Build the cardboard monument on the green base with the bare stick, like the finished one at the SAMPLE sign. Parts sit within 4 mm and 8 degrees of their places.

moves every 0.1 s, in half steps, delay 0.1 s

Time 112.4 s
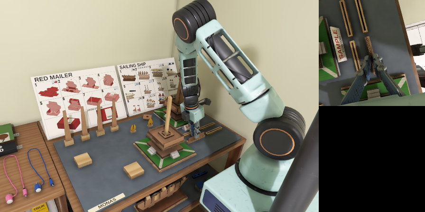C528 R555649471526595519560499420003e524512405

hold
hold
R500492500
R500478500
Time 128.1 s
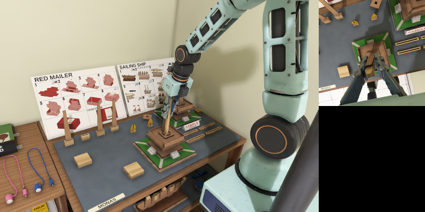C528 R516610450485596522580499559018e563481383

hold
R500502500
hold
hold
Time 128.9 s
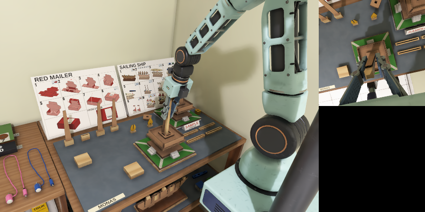C528 R516611450485597522580499559029e562481383

hold
hold
R506494492
R514488482
R520482472
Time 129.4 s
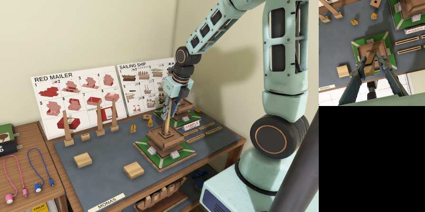C528 R518610448485596522580499559029e564480381

R523480467
R513490464
R497508464
R473536459
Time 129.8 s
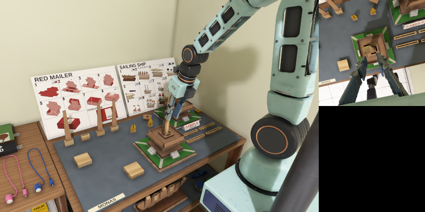C528 R520608441485596522580499559029e569478375

R454558456
R440564466
R430556483
R419538512498500500500
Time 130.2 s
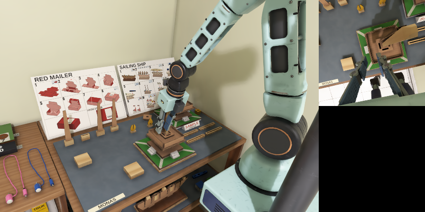C528 R508620434485597522580499559029e556482381

R408526536498500499500
R407510557498500499500
R408498569498500500500
R410488577496500501500e451542543
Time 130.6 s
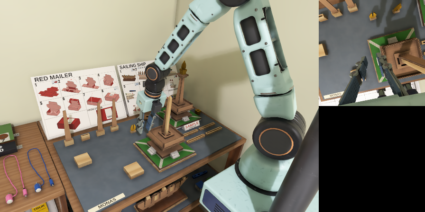C528 R488623445487597520581499559029e542490391

R414484577e453544541
R415484579498500500500e457548544
R417484581
R426488575500500500500
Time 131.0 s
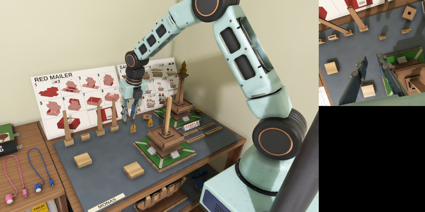C528 R470620462488598517581500559029e532501401

R438492563
R454498547
R469502533
R484502517
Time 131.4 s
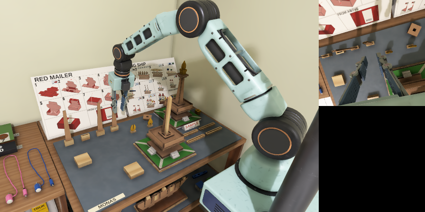C528 R459620473488598517581499559029e525511407

hold
R500498500
hold
R499500502500500500497
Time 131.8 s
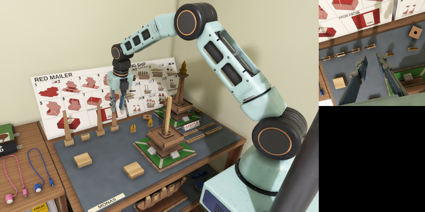C528 R459620474488598517581500559029e525512407

R494506510
R487512516
R486514518
R486512518
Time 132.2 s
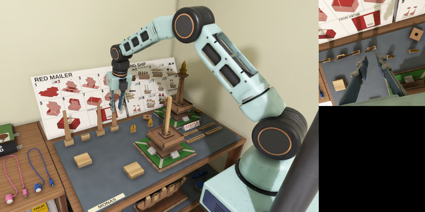C528 R457622476488598517581499559026e523515410

R491508515
R494506508
hold
hold
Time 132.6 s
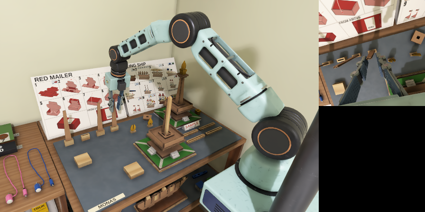C528 R455623478488598517581500559026e522518411

hold
R500500500500500502486
hold
R500500500500500500500
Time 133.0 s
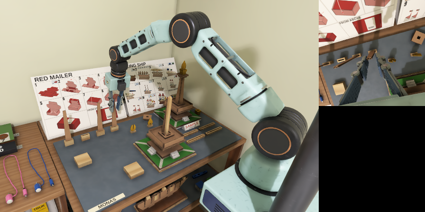C528 R455623478487598517581500559015e523518411

hold
R500498500
R500490500500500500496
R500478500
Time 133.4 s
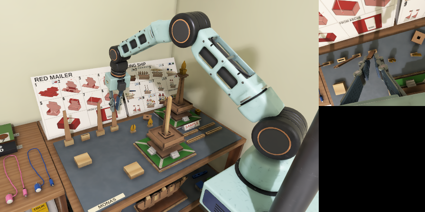C528 R455622479487598517581500559015e523517411

R500466500500500498500
R502456500
R511442493498500499500
R523432484498500499500
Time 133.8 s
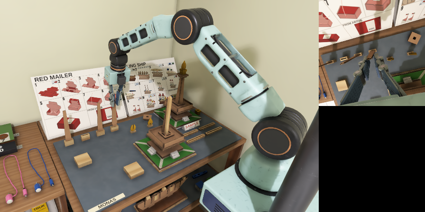C528 R456613478488598517581499559015e525513409

R538418472495500495500
R550408462490500492500
R557402463490500492500
R560398466487500491500
